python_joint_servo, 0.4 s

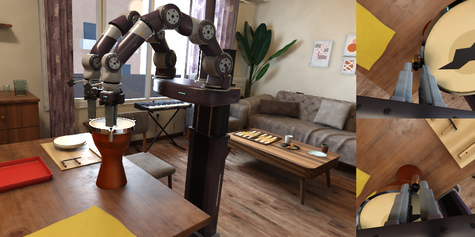R joints -12 39 27 75 0 39 -137, 514 -97 294, 1 0 -100, -52 -86 -1, 18. L joints -13 39 25 74 1 42 140, 515 82 306, 0 -1 -100, -80 -60 1, 17. Torso joints 874. Base. Camera 945 935 575, -65 -72 -24, -75 65 8
right.servo_j([-0.201, 0.681, 0.464, 1.303, -0.003, 0.683, -2.396])
right.gripper.move(0.018)
left.servo_j([-0.227, 0.677, 0.444, 1.290, 0.013, 0.727, 2.437])
left.gripper.move(0.017)
torso.move(0.874)
base.move(0.000, 0.000, 0.000)

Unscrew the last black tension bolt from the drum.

right.servo_j([-0.200, 0.687, 0.460, 1.296, 0.004, 0.692, -1.491])
left.servo_j([-0.231, 0.611, 0.455, 1.342, 0.011, 0.735, 1.594])
